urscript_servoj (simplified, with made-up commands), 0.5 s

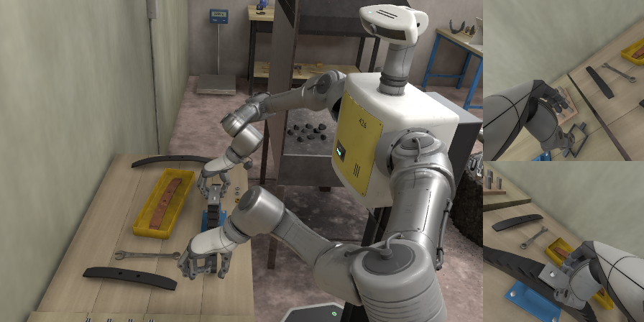R joints 27 57 -36 134 -151 92 -110, 466 -226 147, 0 0 -100, 99 -16 0, 31, tips 15 26 134, 23 74 135, 6 73 135, -11 73 132. L joints 73 72 -95 139 30 -63 92, 542 195 233, 0 0 -100, -98 18 0, 50, tips 13 -17 134, 26 -84 135, 7 -84 135, -11 -44 72. Torso joints 814. Base. Camera 623 850 939, -19 -83 -52, -98 19 5
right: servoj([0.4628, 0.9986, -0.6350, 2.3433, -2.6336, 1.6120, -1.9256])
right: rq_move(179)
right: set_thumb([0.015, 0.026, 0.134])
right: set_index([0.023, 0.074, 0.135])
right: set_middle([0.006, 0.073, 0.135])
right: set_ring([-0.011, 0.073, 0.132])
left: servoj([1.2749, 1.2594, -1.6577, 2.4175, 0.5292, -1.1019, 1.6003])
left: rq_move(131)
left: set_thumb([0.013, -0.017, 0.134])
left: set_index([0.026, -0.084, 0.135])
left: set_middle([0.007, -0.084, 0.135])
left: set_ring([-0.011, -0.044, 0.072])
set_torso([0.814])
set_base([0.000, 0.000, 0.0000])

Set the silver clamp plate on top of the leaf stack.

right: servoj([0.4629, 1.0035, -0.6330, 2.3426, -2.6293, 1.6090, -1.9254])
right: rq_move(215)
right: set_thumb([0.017, 0.069, 0.115])
right: set_index([0.022, 0.049, 0.127])
right: set_middle([0.006, 0.060, 0.131])
right: set_ring([-0.011, 0.066, 0.129])
left: servoj([1.2744, 1.2602, -1.6577, 2.4191, 0.5278, -1.1026, 1.6011])
left: set_middle([0.007, -0.085, 0.135])
set_base([0.000, 0.000, 0.0001])
